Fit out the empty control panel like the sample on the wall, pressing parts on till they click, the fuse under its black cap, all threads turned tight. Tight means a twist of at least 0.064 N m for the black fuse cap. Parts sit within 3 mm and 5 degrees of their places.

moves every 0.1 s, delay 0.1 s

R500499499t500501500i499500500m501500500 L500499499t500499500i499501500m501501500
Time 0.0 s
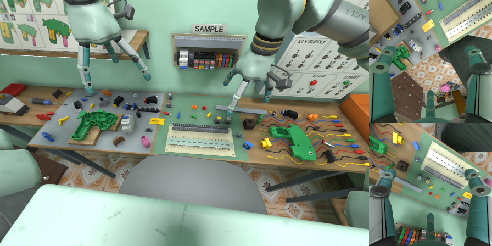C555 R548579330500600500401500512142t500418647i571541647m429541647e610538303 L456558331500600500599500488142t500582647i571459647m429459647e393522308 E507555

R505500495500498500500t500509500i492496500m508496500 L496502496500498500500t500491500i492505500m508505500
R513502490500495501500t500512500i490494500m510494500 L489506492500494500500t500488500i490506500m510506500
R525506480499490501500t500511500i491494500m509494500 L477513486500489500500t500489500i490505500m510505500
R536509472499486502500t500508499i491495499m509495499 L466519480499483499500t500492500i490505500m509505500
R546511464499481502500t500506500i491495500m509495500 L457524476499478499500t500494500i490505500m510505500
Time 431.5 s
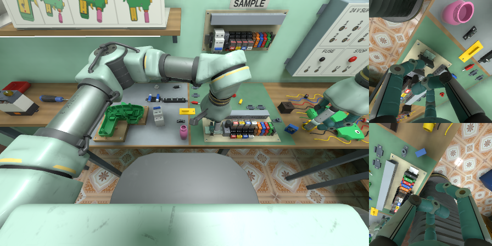C555 R601586309500600500500500400030t500527606i518511646m482510646e644544257 L526605324501599511403499523032t500473606i520489646m480489647e457556328 E500555

L501513501492481500500
L500509500497492500500
hold
hold
hold
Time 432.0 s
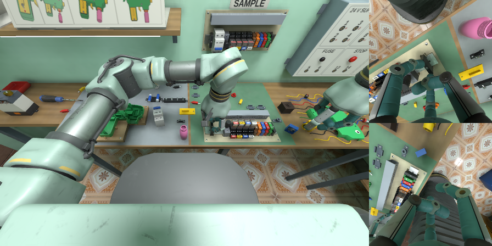C555 R601586309500600500500500400030t500527606i518511646m482510646e644544257 L527609324500600501400500500032t500473606i520489646m480489647e458561328 E500555

Li498501500m501501500
hold
hold
hold
hold
hold
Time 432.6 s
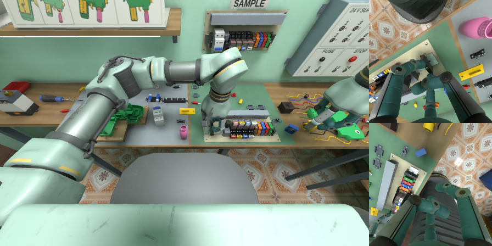C555 R601586309500600500500500400030t500527606i518511646m482510646e644544257 L527609324500600501400500500030t500473606i518490646m481489647e458561328 E500555

hold
hold
hold
L499500499
L499502499
L499505499
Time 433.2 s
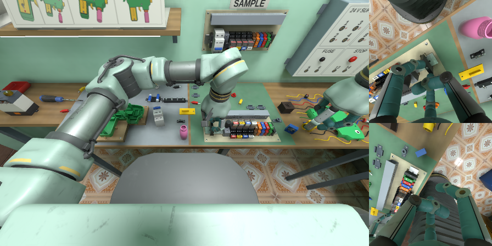C555 R601586309500600500500500400030t500527606i518511646m482510646e644544257 L527609324500600501400500500030t500473606i518490646m481489647e458561328 E500555

L499506499
L499506499
L499508499i501498501m501499501
L499510499i501497502
L498511499i502496503m500497502
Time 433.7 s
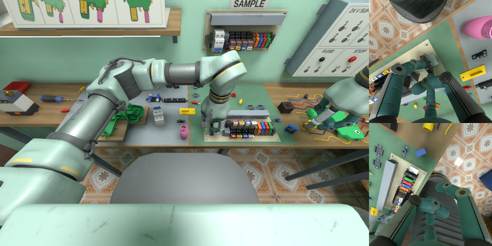C555 R601586309500600500500500400030t500527606i518511646m482510646e645544257 L528611325501600502400501500029t500473606i518491645m482491646e458562328 E500555

L498513499i503494504m500496503
L499499500i503492504m500494503
Lm500493504
hold
L500501498500500500500i500501499m498502498
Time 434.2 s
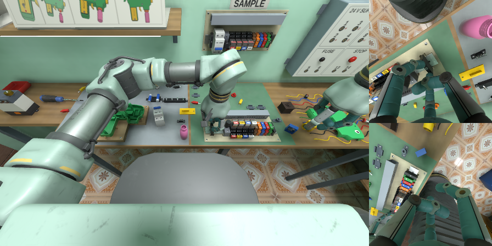C555 R601587309500600500500500400030t500527606i518511646m482510646e645544257 L527610325500600501400500500030t500473606i519488648m484488648e458561328 E500555

Li500502497m495503497
Li500503496m491503497
L498497498m497501499
L497486499i500501500m501499501
L497483499i500499502m504498501
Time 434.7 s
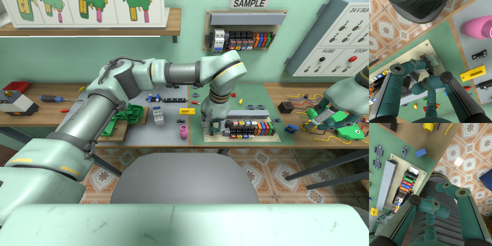C555 R601586309500600500500500400030t500527606i518511646m482510646e644544257 L527610324500600501400500500031t500473606i518491644m478491646e457561328 E500555

hold
Li500499502
Li500499501
L499498499
L499495500
L495491501
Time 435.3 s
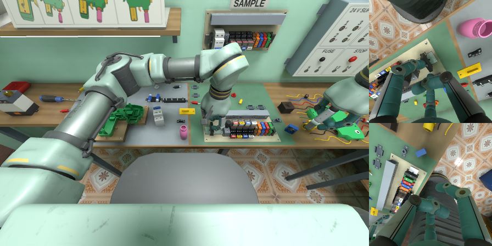C555 R601586309500600500500500400030t500527606i518511646m482510646e644544257 L527606324500600501400500500030t500473606i518490647m481489646e457559328 E500555

L477486506501498500500
L456482510501495500500
L438482514502493500500
L429484515502492500500
L426487516502491501500
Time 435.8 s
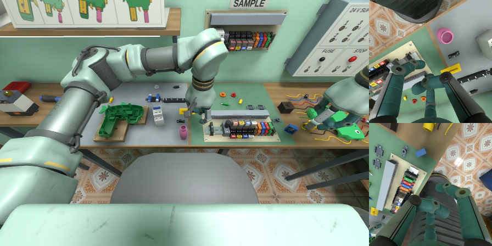C555 R601586309500600500500500400030t500527606i518511646m482510646e644544257 L508600329500600503400501493030t500473606i518490647m481489646e439554328 E500555

L426487516502491501500
L431489515502491501500
L436490514502492501500
L445493512502494501500
L455496510501496501500
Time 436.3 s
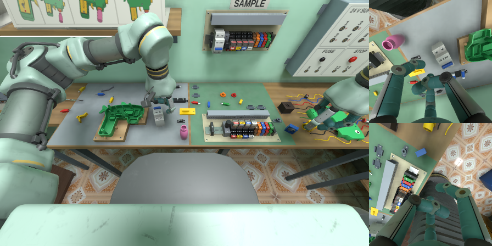C555 R601586309500600500500500400030t500527606i518511646m482510646e645544256 L478596336499600506402500480030t500473606i518490647m481489646e411550321 E500555

L469502506501497500500
L482505503
L491505501
hold
hold
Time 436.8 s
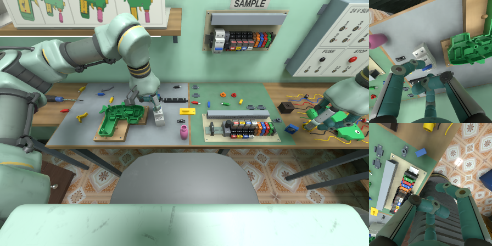C555 R602586309500600500500500400030t500527606i518511646m482510646e645544256 L470597338499600507403500478030t500473606i518490647m481489646e403551317 E500555

hold
Li511494500m489494501
Li512493500m487492501
Li512493500m487492501
Li512493500m488493500
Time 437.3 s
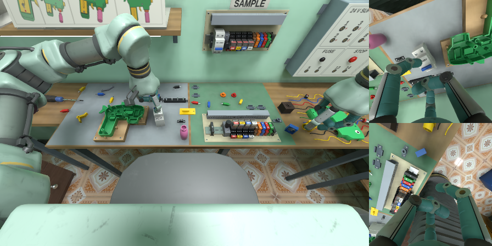C555 R601586309500600500500500400030t500527606i518511646m482510646e645544256 L470597338499600507403500478047t500473606i529484647m470483647e403551317 E500555

hold
hold
hold
hold
hold
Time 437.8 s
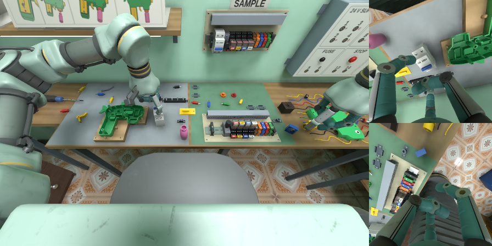C555 R601586309500600500500500400030t500527606i518511646m482510646e645544256 L470597338499600507403500478059t500473606i537479647m462478647e403551317 E500555

L500510500
L500521500499500501500
L500526500
L499522500
L499513500
L499506499
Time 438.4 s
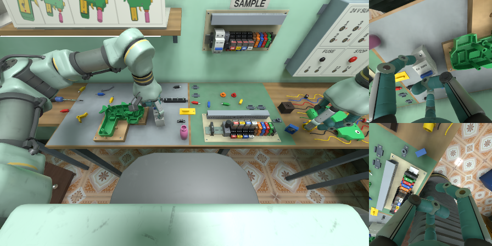C555 R601586309500600500500500400030t500527606i518511646m482510646e645544256 L470606339498600506403499478059t500473606i537479647m462478647e404557318 E500555

hold
hold
hold
Li491505500m508505500
Li487507500m513508500
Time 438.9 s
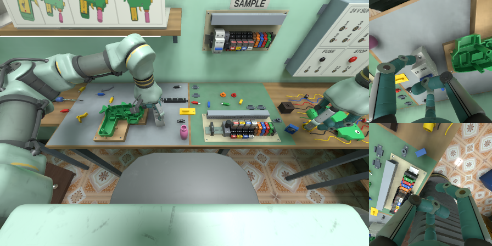C555 R601586309500600500500500400030t500527606i518511646m482510646e645544256 L470607339498600506403499478059t500473606i537479647m463478647e404558318 E500555

Li487507500m513508500
Li489506500m512507500
Li487507499m514507499
Li485507498m516506497
Li484505497
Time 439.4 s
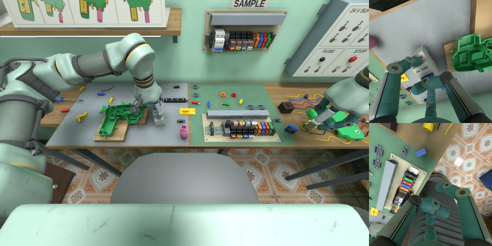C555 R601586309500600500500500400030t500527606i518511646m482510646e645544257 L470606339498600506403499478043t500473606i528487649m472487649e404557318 E500555

Lm515503496
Li485503496
hold
hold
L498493499
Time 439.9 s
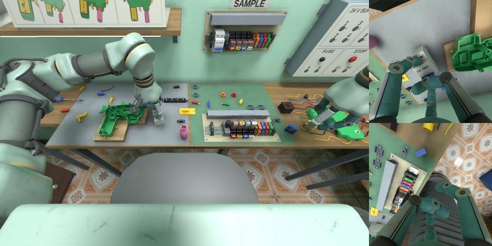C555 R601586309500600500500500400030t500527606i518511646m482510646e645544257 L470606339498600506403500478043t500473606i527488649m471487649e404557318 E500555

L499483499500501500500
L502468498500504500500
L508459496500509500500
L520463493499522500500
L531473492497535500500
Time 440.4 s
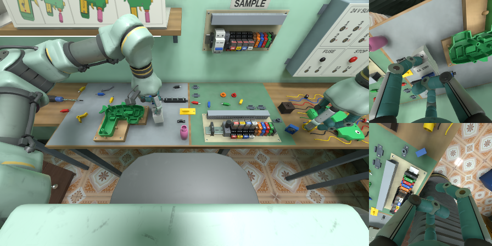C555 R602586309500600500500500400030t500527606i518511646m482510646e645544256 L473594338499600506401499489043t500473606i528488649m472487649e407548319 E500555

L537482492496544500500
L538486493496547500500
L536488493497548500500
L534490493497550499500
L533492493497551498500
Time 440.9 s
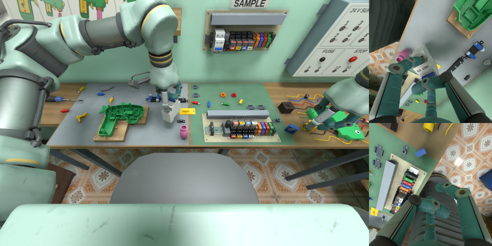C555 R601587309500600500500500400030t500527606i518511646m482510646e645544256 L488589335500600501414500551043t500473606i528488649m472487649e418541323 E500555

L533492493497551497500
L532493494497551497500
L531494494497552497500e532494505
L531495494497552496500e531494504
L531495493497552496500e531495503
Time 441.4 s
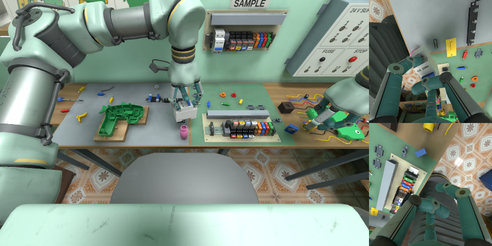C555 R601586309500600500500500400030t500527606i518511646m482510646e645544256 L504586332502600494485506599043t500473606i527488649m472487649e434535326 E500555

L531495494498552495500e531491501
L531495493498552495500
L532495494498552494500
L532494494498551493500
L533494494498551493500
